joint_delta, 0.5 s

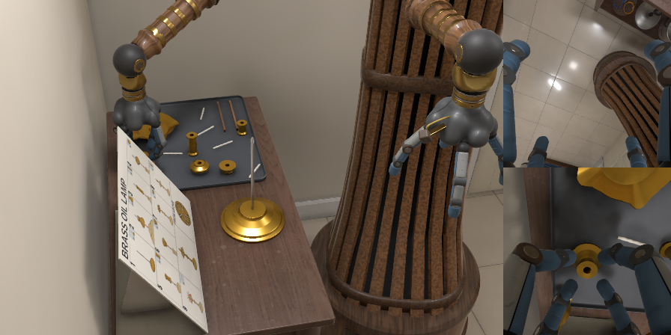R joints -60 -43 80 73 46 -71 -104, 267 -767 58, 0 0 -100, 34 94 0, 49, tips 0 -34 179, 34 0 179, 0 34 179, -34 0 179. L joints -89 46 91 107 -47 -101 76, 533 -13 289, 0 0 -100, 0 -100 0, 195, tips 0 110 179, 110 0 179, 0 -110 179, -110 0 179. Torso joints 697. Base. Camera 1589 -261 1134, -76 -12 -63, -15 99 0

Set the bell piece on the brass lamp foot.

R489507501473499521493501t500500500i500500500m500500500r500500500 B500500500
